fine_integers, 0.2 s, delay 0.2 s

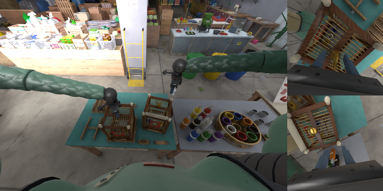R 631 -289 1152, 0 1 -100, 91 -40 0, 42. L 543 145 1045, 0 0 -100, 97 24 0, 54. Base. Head -7 49. Camera 142 -11 1685, 65 -8 -76, -12 -99 0
63093,-28946,115228,-26263,-17100,-85,4223,54266,14531,104471,19328,24741,-27,5429,0,0,0,-1195,8495

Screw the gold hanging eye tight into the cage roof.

63104,-28947,115210,-26268,-17105,-78,4223,54266,14545,104275,15426,27369,-17,5429,-5,2,-3,-1169,8488
